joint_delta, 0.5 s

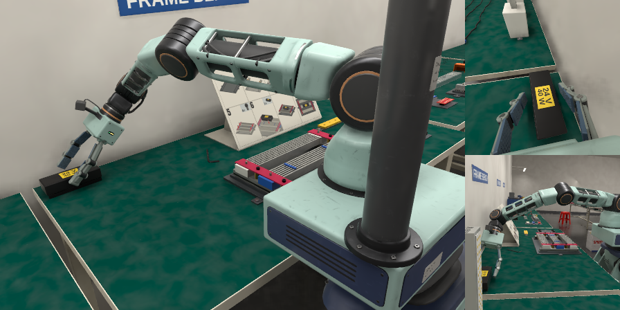R joints -19 80 -33 45 88 68 56, 739 278 850, 14 70 -70, 98 0 20, 80. Torso joints 372. Base. Camera -252 499 1302, 71 -56 -43, -64 -77 -5

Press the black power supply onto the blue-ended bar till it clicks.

R504515506489501493497500
